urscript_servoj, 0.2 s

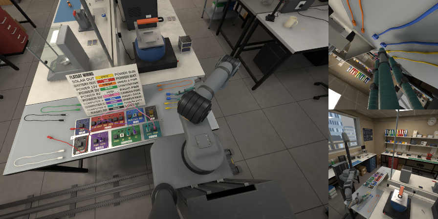R joints -1 51 85 78 17 90 -103, 506 -32 915, 11 89 -45, -7 -44 -89, 33. Torso joints 892. Base. Camera 3 157 1707, 46 -8 -89, -17 -98 0
servoj([-0.0198, 0.8823, 1.4850, 1.3530, 0.2889, 1.5740, -1.7918])
rq_move(189)
set_torso([0.892])
set_base([0.000, 0.000, 0.0000])

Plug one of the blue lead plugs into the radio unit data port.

servoj([-0.0265, 0.8900, 1.4889, 1.3550, 0.3003, 1.5568, -1.7911])
set_base([0.000, 0.000, -0.0001])
